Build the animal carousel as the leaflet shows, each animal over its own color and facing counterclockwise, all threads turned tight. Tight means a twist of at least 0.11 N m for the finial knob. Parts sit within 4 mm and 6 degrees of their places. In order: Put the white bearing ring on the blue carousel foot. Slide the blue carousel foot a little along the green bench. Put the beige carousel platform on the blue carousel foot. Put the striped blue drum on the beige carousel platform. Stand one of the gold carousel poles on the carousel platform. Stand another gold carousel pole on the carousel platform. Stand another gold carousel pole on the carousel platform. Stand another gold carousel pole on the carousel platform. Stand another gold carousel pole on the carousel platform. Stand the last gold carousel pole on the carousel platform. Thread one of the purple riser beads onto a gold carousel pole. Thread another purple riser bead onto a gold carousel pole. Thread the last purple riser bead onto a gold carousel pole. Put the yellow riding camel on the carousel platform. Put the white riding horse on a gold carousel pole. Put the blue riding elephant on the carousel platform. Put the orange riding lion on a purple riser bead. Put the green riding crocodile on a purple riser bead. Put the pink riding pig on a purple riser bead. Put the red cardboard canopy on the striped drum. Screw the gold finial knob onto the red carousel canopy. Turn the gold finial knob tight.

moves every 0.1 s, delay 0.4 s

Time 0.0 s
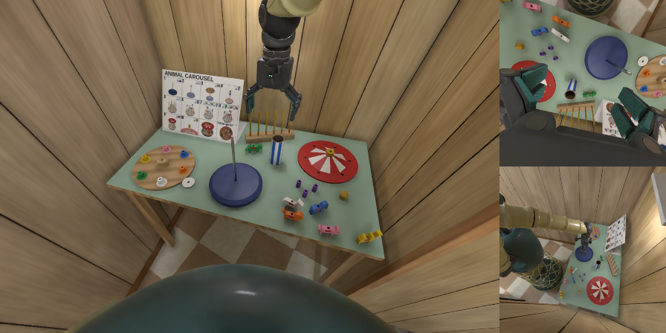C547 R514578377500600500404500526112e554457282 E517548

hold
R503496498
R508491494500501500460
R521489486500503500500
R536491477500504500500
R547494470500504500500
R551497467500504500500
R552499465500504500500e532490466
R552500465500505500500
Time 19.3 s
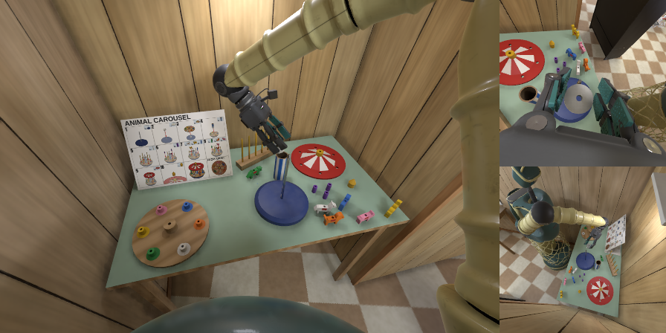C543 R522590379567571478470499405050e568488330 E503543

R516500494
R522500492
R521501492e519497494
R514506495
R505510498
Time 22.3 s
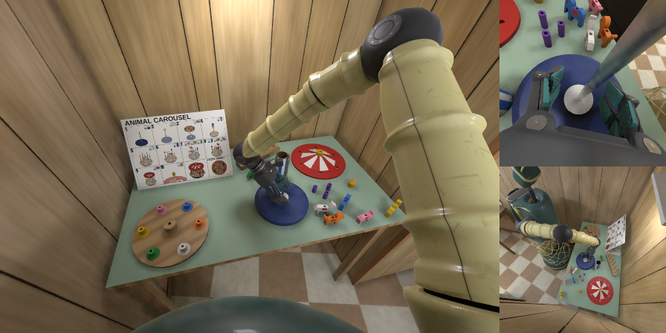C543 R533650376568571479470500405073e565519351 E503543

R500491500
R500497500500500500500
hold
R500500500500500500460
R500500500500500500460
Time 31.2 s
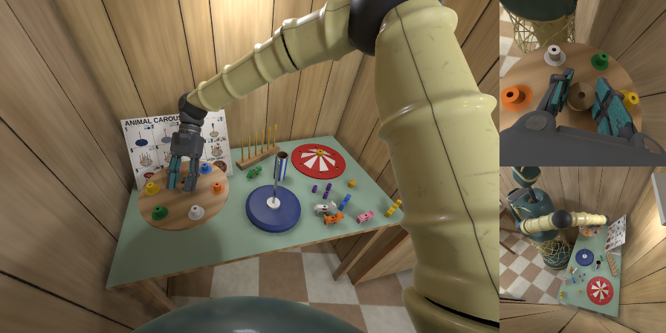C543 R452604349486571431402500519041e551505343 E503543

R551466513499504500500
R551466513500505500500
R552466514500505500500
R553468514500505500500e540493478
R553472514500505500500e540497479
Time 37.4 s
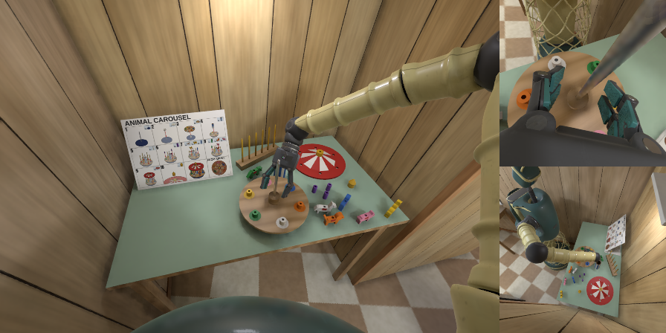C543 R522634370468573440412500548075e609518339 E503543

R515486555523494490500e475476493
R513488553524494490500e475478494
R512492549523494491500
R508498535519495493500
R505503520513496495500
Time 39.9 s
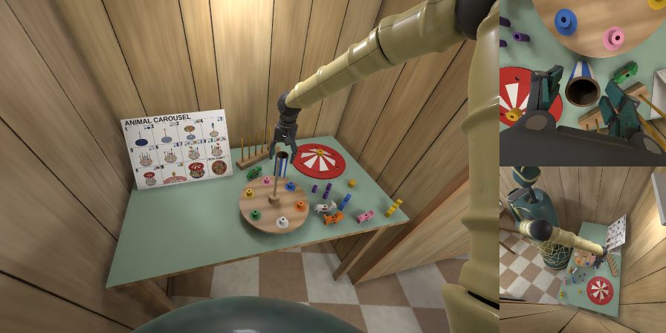C543 R532633413500600500404500529068e585499336 E503543

R500500499500500500496
hold
hold
R500490500
R500478500
R499461498
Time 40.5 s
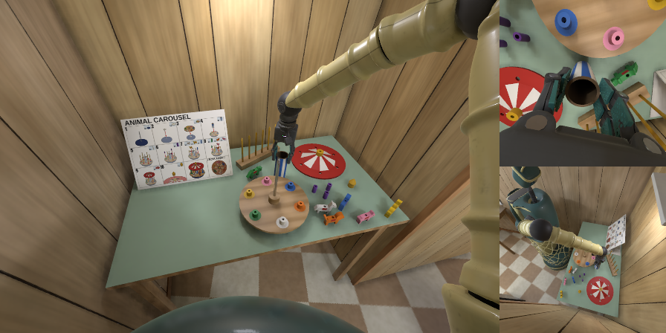C543 R533632413500600500404500529051e585499335 E503543

R498449496e508477479
R497442492e509474475
R497441489e508474473
R495441485e506473471
R494442482e506474470
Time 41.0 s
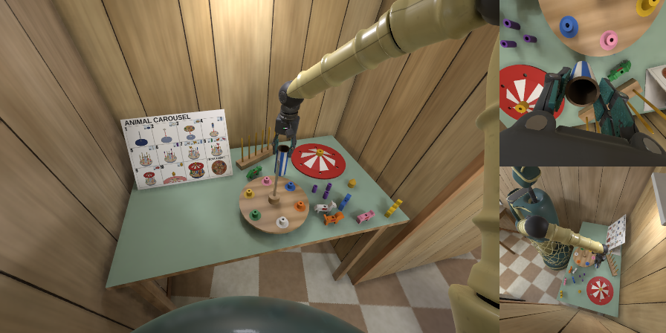C543 R532621413500600500404500529051e586494332 E503543

R494442478e506474468
R494444475e505475467
R493446473e504476467
R492446471e504477466
R491447470e504479465
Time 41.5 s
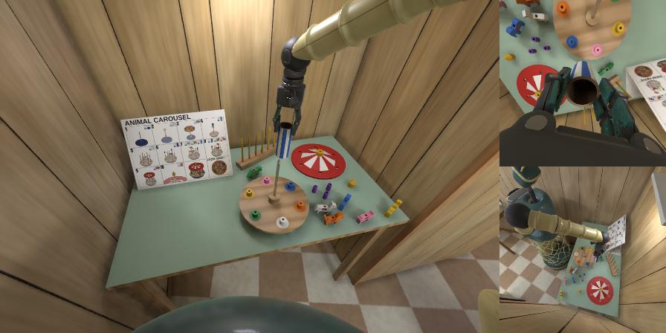C543 R531589405500600501404500529051e590480316 E503543

R491448470e503482466
R491449469e503483466
R491452467e503484466
R491466467e503487471
R492483469
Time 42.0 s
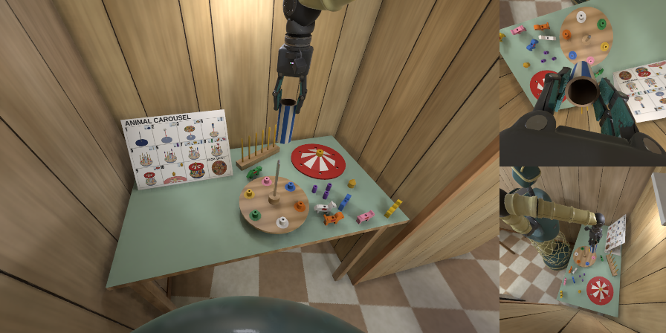C543 R527561390500600501404500529051e593467298 E503543

R493509477
R495531483
R497547491e501504510
R498553496e500507517
R499552499e497507519
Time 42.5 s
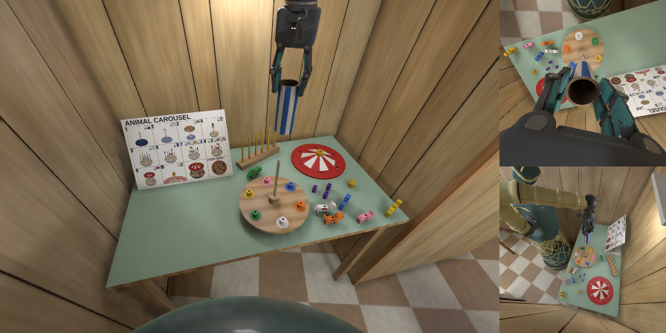C543 R523544373500600501404500529051e595459281 E503543

R500547499e496507518
R499544499e495507518
R499544500e493508519
R500544500e491508520
R500544500e491508520
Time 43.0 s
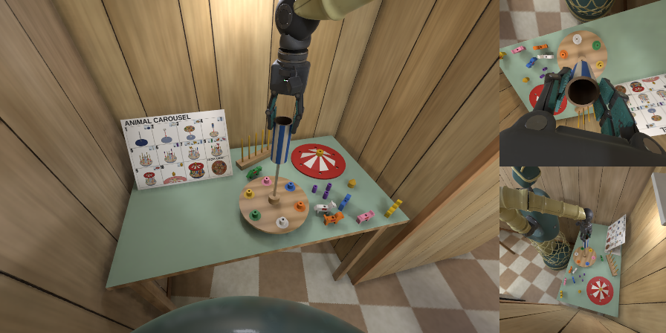C543 R522569370500600500404500529051e594461286 E503543

R500543499e490509521
R500542499e489510522
R500534500e490509518
R499525500e492507513
R500512499
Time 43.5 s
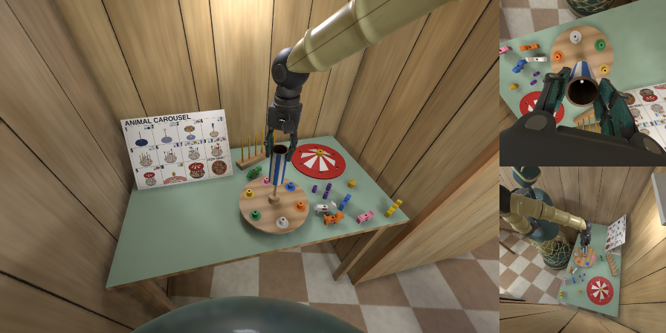C543 R522594370500600500404500529051e590465297 E503543

R500503499
hold
hold
hold
R500502500
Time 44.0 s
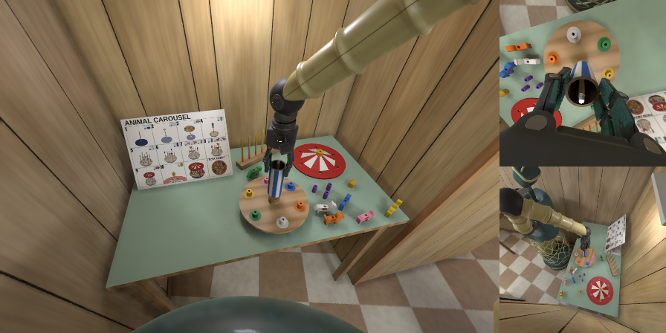C543 R522607369500600500404500529051e585469305 E503543

R501504500
R501505499
R501505499
R500505499
R499506500
R499506500
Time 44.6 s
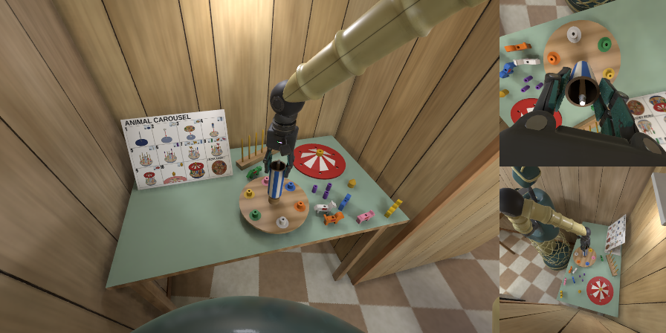C543 R522608370500600500404500529051e585469306 E503543

R500506500
R500505500
R500505500
R500505500
R500506500
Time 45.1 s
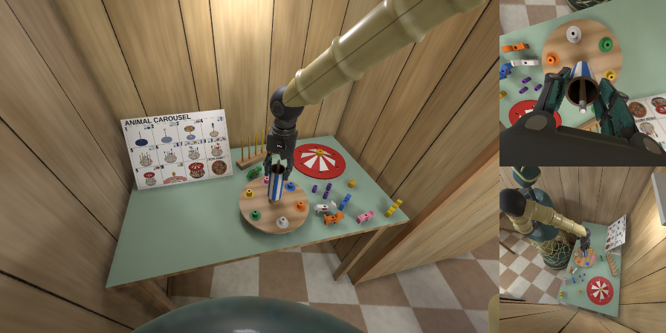C543 R522612369500600500404500529051e584470307 E503543

R500506500
R500505500
R500505500
R500505500
R500506500
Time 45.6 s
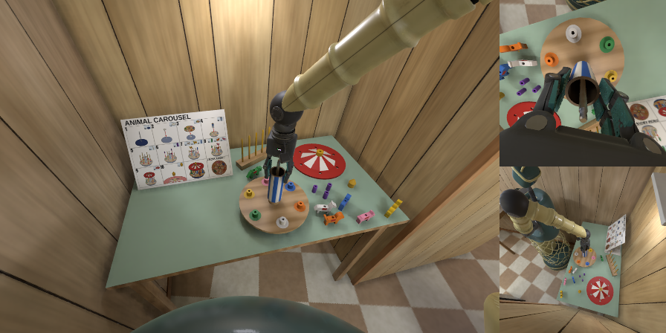C543 R522615369500600500404500529051e582471309 E503543

R499506500
R499505500
R500505499500500500523
R500504499
hold
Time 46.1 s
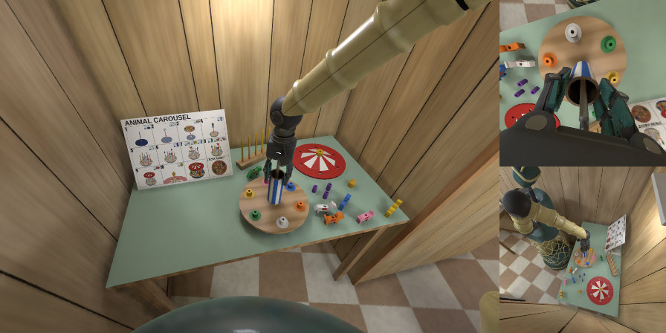C543 R522618369500600500404500529051e581472311 E503543

hold
hold
hold
R500489500e507497495
R500476500e512493487
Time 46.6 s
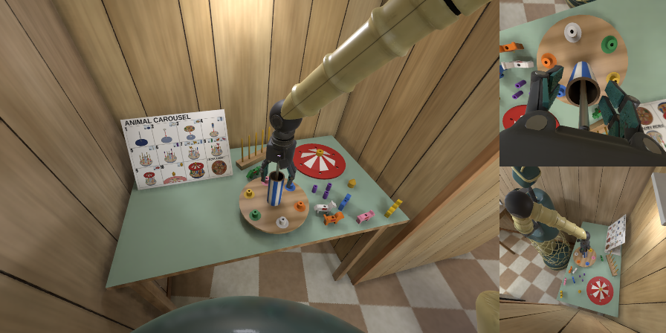C543 R522620369500600500404500529074e580473312 E503543

R500460500e515488478
R500448500500501500500e516485472
R500444504500506500500e512484470
R501448511500513500460e504486475
R503463528499520500460e492493492
R505479545499525500460e482501510
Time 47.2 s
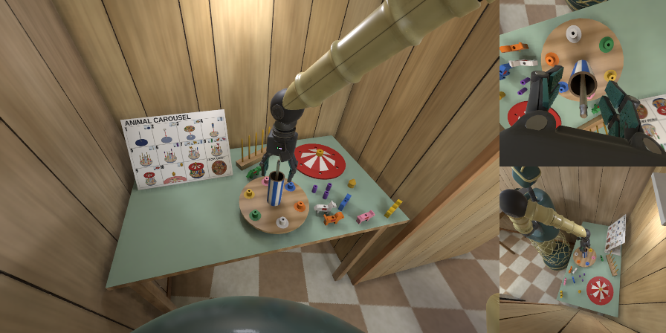C543 R522610369500600500404500529074e584470307 E503543

R507498556499526499478e477510525
R508509561500525499500e476517534
R508517560500522500500
R508520560501521500500
R508522560501520500500e479528539
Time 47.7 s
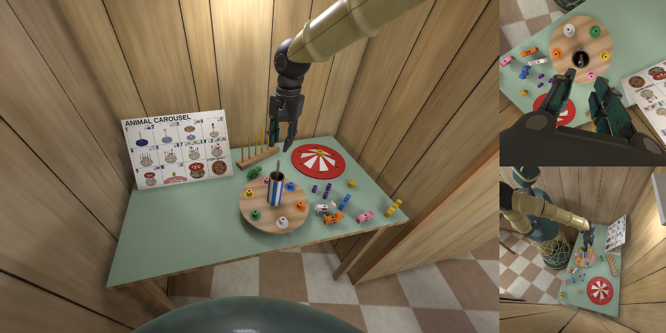C543 R524588381499600500416500554033e584465299 E503543

R508522560501520499500e481532540
R508523560501520500500
R508523559501520500500
R507523559501520499500
R508523558501520499500e482547537
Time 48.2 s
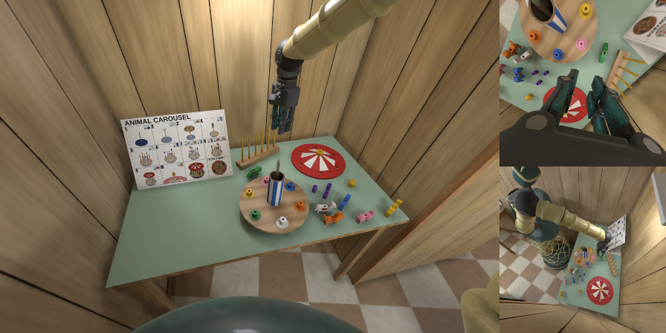C543 R527595412500600499445501584027e572477319 E503543

R507525556502520500500e486550535
R508526551502519500500e486551532
R505523538501515499500e488543524
R502517523501510499500e492528514
R501509510502505500500
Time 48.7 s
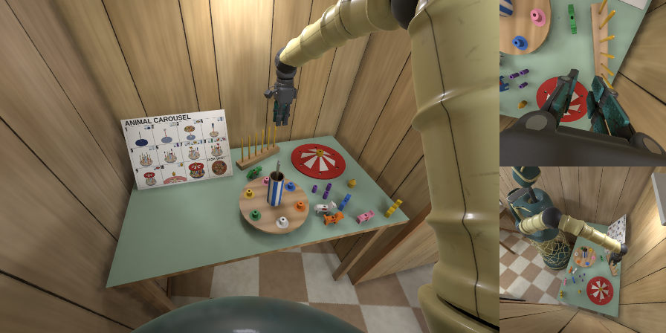C543 R531607444500600498480502598027e562499340 E503543

hold
hold
hold
R498510501
R497520501
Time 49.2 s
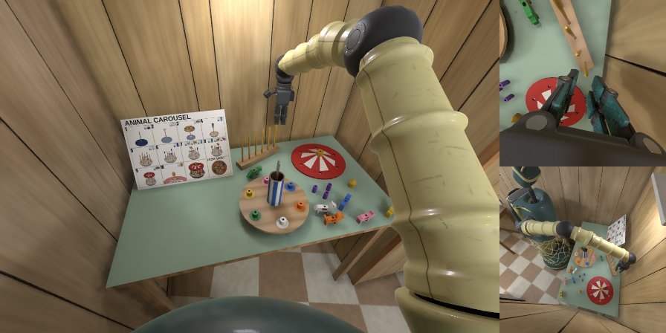C543 R533617462500600499503501600027e557518351 E503543

R498528501
R499530501
R499526499
R499518499
R500507500
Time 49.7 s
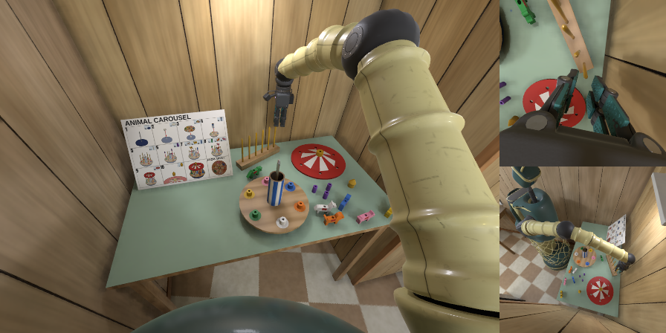C543 R532621462500600500503500600027e556520352 E503543

R500502500
hold
R500500500500500500474
hold
hold
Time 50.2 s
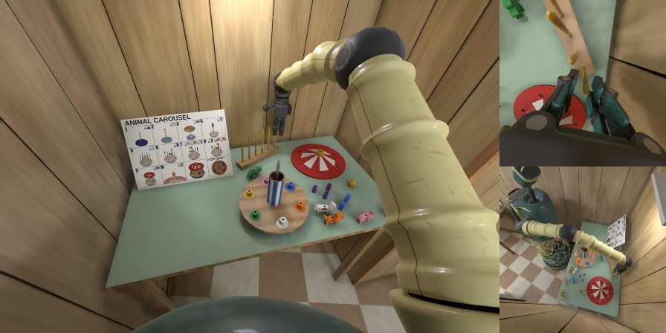C543 R532632462500600500503500600027e555526354 E503543

hold
hold
hold
R499489499
R499476499
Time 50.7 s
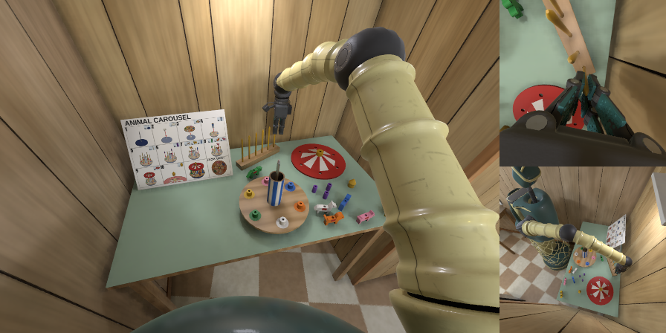C543 R532632462500600500503500600007e555526354 E503543

R500459497
R502448493500498500500e506470486
R506446482499493500500e512461480
R511450469499488500500e519452473
R515462456499483500500e526448466
R518476447499479500500e532451463
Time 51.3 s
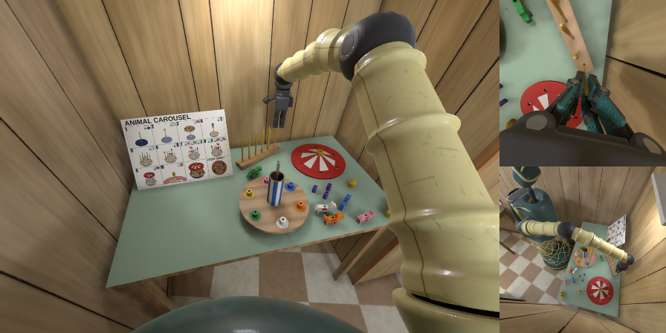C543 R532620461500600501503499600007e555520352 E503543

R519490441499477500500e535457463
R519499440499477500500e537464464
R515504439499476500500e535471466
R511506438499476500500e533475466
R506506437499475500500e531478467
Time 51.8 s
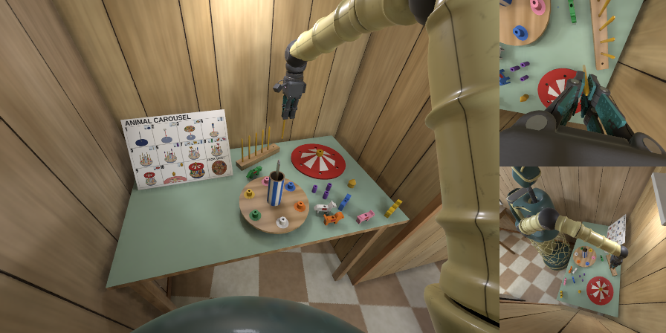C543 R540600441500600501474499597007e567495336 E503543

R501506437499475500500e528481469
R495506437499475499500e523483470
R489506438499475499500e519486473
R484506440499476500500
R479507440498476500500
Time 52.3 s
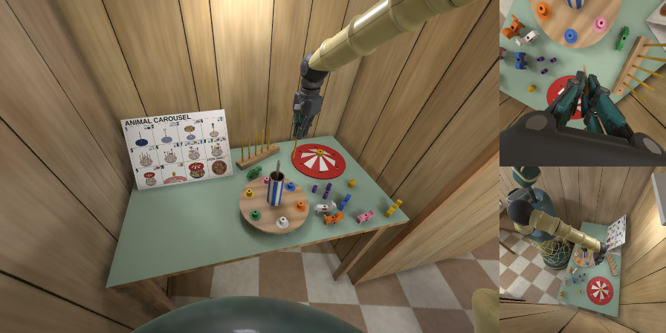C543 R547602408500600501435499576007e585479317 E503543

R476507441499476500500e507491482
R474507442499476500500e506492484
R475508444499478500500e502494487
R477510450499480500500
R482511463499485501500
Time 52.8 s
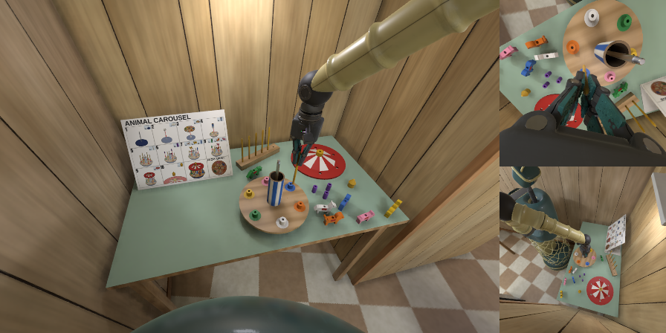C543 R539605375500600501408500540007e593470302 E503543

R489511477499490501500
R495508489
hold
hold
hold
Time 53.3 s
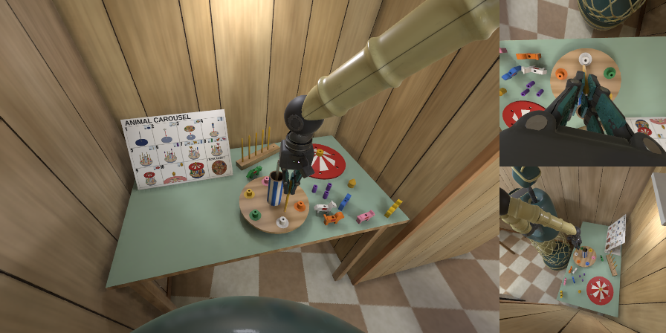C543 R529610350500600501400500506007e593466296 E503543

R500501501
R500504501
R500505501499500500500
R500505500
R501506501
R501506500
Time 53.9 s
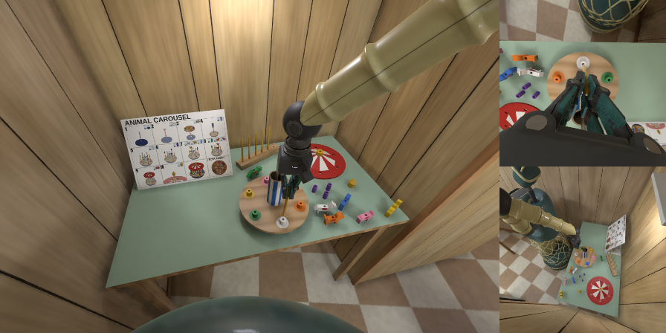C543 R528612349500600500400500504007e592466297 E503543

R500505500
R499505500
R499506500
R499506500e499503506
R500505500
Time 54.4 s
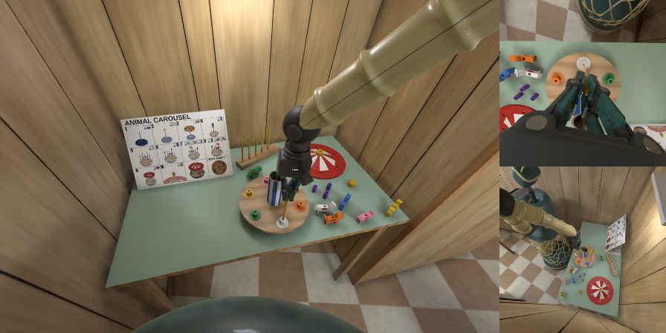C543 R529615349500600499400500504007e592467299 E503543

R500505500
R500506499
R499506499
R500505500
R500505500
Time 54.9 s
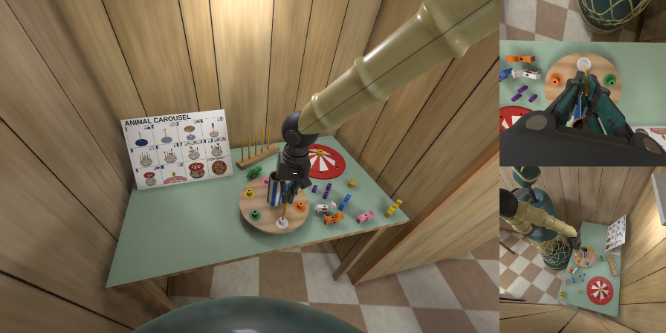C543 R528618349500600499400500504007e590468302 E503543

R500506500
R500506500500500500519
hold
R500501500
hold
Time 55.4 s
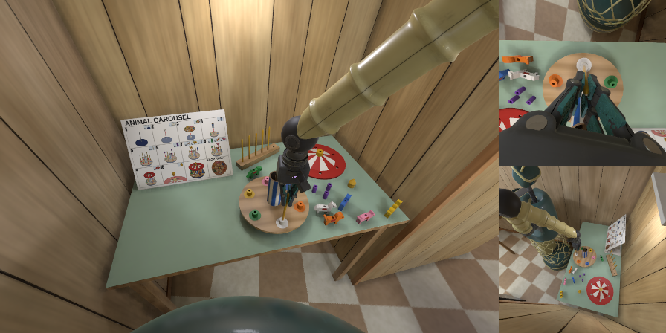C543 R528621349500600499400500504007e588469304 E503543

hold
hold
hold
hold
hold
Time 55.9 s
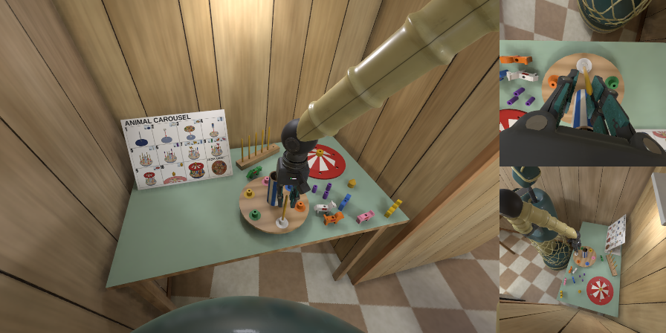C543 R528623349500600499400500504026e587470305 E503543

hold
hold
R499490500
R499478500
R500462500500503500500e519490475
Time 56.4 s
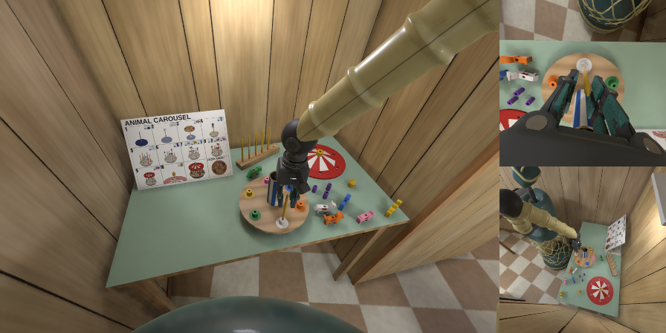C543 R528623349500600499400500504026e587470305 E503543

R502452504500507500500e522489469
R507454516500513500500e516491474
R511463529499518500500e507495485
R515477544499520500500e500501501
R520490554500521499500e496507515
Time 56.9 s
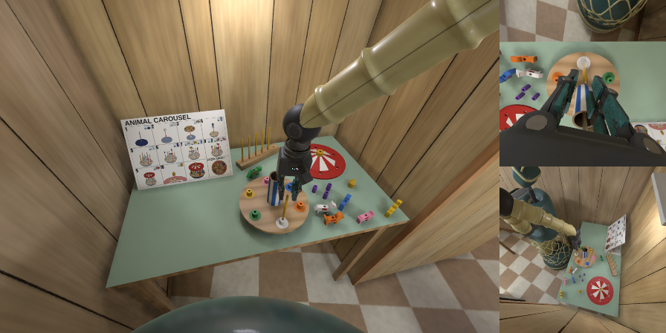C543 R528611349500600499400500507026e592467298 E503543

R522502556500519499500
R521508556500518500500
R517511558501517500500e488517532
R514512559501517499500e486519535
R509512560501518499500e482521537
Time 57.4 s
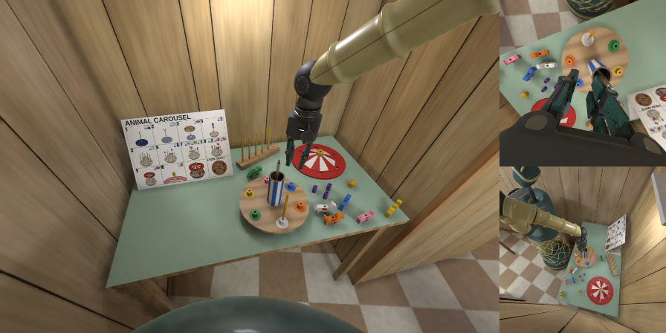C543 R536597370500600499408500540026e596465294 E503543

R503512560501518499500e477522538
R496512559501517499500e474524538
R490512559501517500500e471527538
R485512558501517500500e467529537
R481512557501517499500e466532536
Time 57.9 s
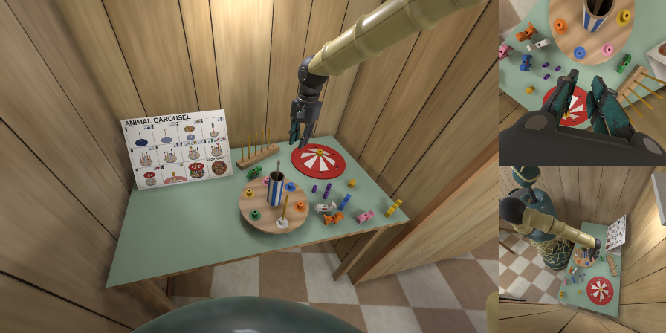C543 R543602401499600499426500567026e589475311 E503543

R477512556501517499500
R476513555502517500500
R477515553502517500500
R478516548501516499500
R483516535501512499500
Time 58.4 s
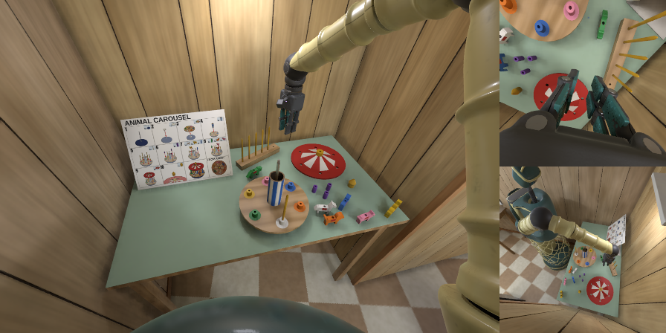C543 R535608432500600498450501587026e574490331 E503543

R489514521502508500500
R496508509502505500500
R499503502501502500500
R499501500
hold
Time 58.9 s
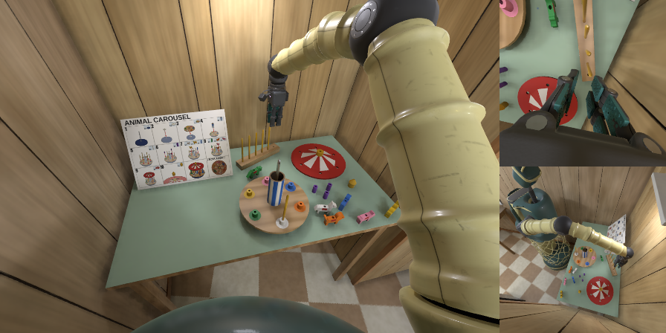C543 R525615455500600499475501597026e556512347 E503543

R500501500e504501501
R499509500
R499519500
R499527500
R499529500
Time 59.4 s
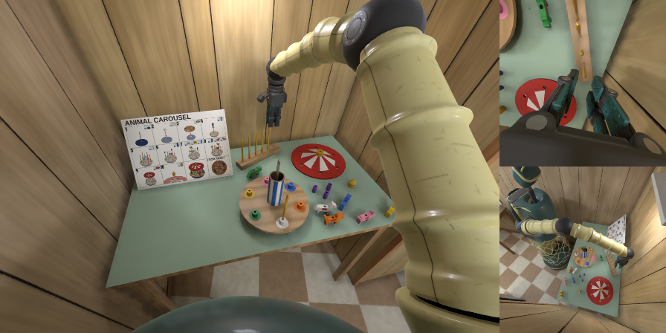C543 R524617457500600500478500597026e554515349 E503543

R499525499
R500517500
R500508500
R500503499
hold
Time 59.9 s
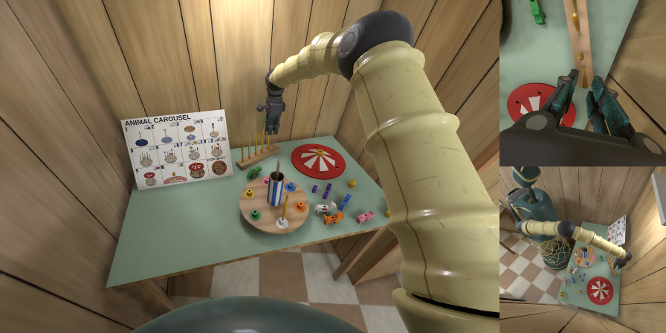C543 R523629457500600500478500597026e554520351 E503543

R500500500500500500474
hold
hold
hold
hold
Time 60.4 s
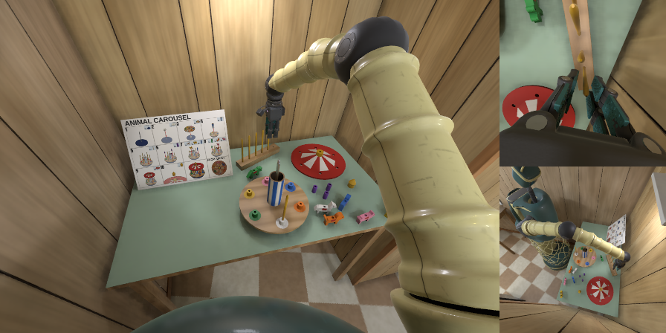C543 R524632457500600500478500597026e554522352 E503543

hold
R499489499
R499476499
R499459497500499500500e504479490
R498448492500498500500e506470485
R496445480500496500500e507460478
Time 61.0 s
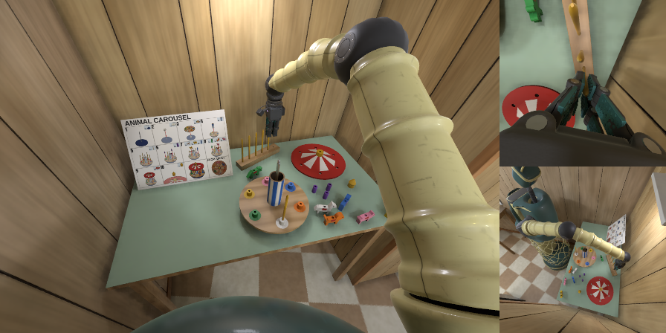C543 R524632457500600500478500597007e554522352 E503543

R494450467499493500500
R491462455499490500500
R489474446499488500500
R488486440499487500500e512457465
R488494438499486500500e514463467
